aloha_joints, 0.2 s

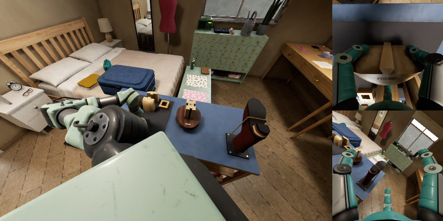R joints 37 58 -12 125 -85 52 -127, 462 -169 489, 43 90 -7, 90 -43 6, 142, tips 0 -82 147, 71 41 147, -71 41 147. L joints 119 129 -137 121 -147 96 135, 138 533 60, 0 0 -100, -95 30 0, 92, tips 0 54 146, 47 -27 147, -47 -27 147. Torso joints 435. Base. Head 58 49. Camera 64 67 688, 35 56 -75, 85 -53 0
[2.079, 2.249, -2.386, 2.106, -2.559, 1.684, 2.349, 0.64, 0.000, 0.054, 0.146, 0.047, -0.027, 0.147, -0.047, -0.027, 0.147, 0.648, 1.010, -0.205, 2.181, -1.484, 0.915, -2.220, 1.00, 0.000, -0.082, 0.147, 0.071, 0.041, 0.147, -0.071, 0.041, 0.147, 0.435, 0.000, 0.000, 0.000, 1.008, 0.854]

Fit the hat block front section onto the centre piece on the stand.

[2.080, 2.249, -2.388, 2.105, -2.559, 1.683, 2.349, 0.63, 0.000, 0.052, 0.146, 0.045, -0.026, 0.147, -0.042, -0.024, 0.147, 0.647, 1.010, -0.205, 2.181, -1.484, 0.915, -2.221, 1.00, 0.000, -0.082, 0.147, 0.071, 0.041, 0.147, -0.071, 0.041, 0.147, 0.435, 0.000, 0.000, 0.000, 1.008, 0.854]
